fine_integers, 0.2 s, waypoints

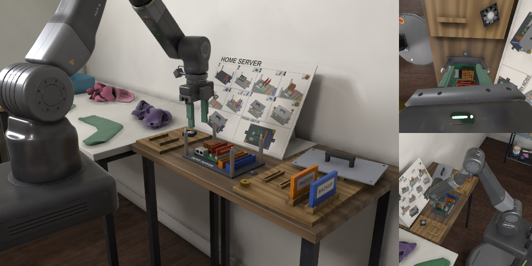R 543 84 104, 0 -1 -100, 98 19 0, 51. Base. Camera -114 -820 446, 56 76 -32, 80 -60 -2
54328,8433,10390,19914,24230,-48,5092,0,0,0

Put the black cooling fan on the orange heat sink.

56697,16642,10390,17057,26400,65,5092,13,-40,-1
